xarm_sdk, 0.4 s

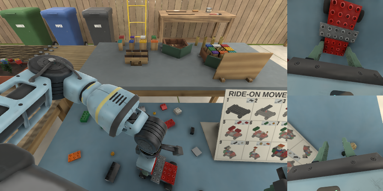R 359 -281 862, 0 -1 -100, -100 3 0, 41. L 368 67 788, 0 -1 -100, -100 4 0, 63. Base. Head 20 43. Camera 198 28 1298, 69 25 -68, 34 -94 0
right.set_servo_cartesian([359.2, -280.8, 862.2, -179.9, -0.4, -91.6])
right.set_gripper_position(315)
left.set_servo_cartesian([367.6, 67.2, 788.3, 179.8, -0.4, -92.2])
left.set_gripper_position(485)
base.move(0.0, 0.0, 0.0)
head.move(19.8, 43.0)

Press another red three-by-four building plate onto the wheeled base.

right.set_servo_cartesian([359.5, -280.8, 862.1, -179.9, -0.4, -91.6])
left.set_servo_cartesian([367.1, 67.9, 777.6, 179.9, -0.3, -92.2])
left.set_gripper_position(410)
base.move(0.1, 0.0, 0.0)
